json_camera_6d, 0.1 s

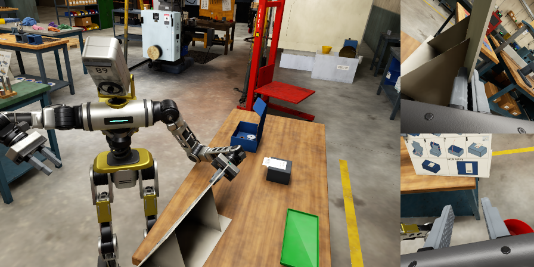R -473 106 932, 73 66 20, -18 45 -87, 40. L 54 188 1159, -55 48 -69, -74 -66 12, 3. Base. Camera 887, 4 -88 -47
{"right": {"position": [-0.473, 0.106, 0.932], "rotation": [0.664, -0.601, -0.445, -0.175, 0.453, -0.874], "gripper": 0.040}, "left": {"position": [0.054, 0.188, 1.159], "rotation": [0.394, -0.575, -0.717, -0.740, -0.661, 0.124], "gripper": 0.003}, "base": [0.000, 0.000, 0.000]}

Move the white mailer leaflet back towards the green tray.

{"right": {"position": [-0.473, 0.106, 0.932], "rotation": [0.664, -0.601, -0.445, -0.176, 0.453, -0.874], "gripper": 0.040}, "left": {"position": [0.094, 0.182, 1.176], "rotation": [0.407, -0.586, -0.701, -0.748, -0.654, 0.112], "gripper": 0.000}, "base": [0.000, 0.000, 0.000]}
